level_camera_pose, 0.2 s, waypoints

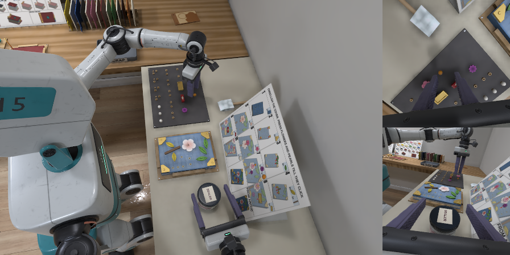R 90 803 201, -26 31 92, 96 0 28, 105. L 36 835 666, -1 100 -1, -45 -1 -89, 43. Base. Camera 898, 3 87 49, 100 -3 0
R523701300474531592596500528105 L509709416499600499455499411043 B500500500

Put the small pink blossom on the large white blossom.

R523701300474531591596500528105 L510710429500600500455500411043
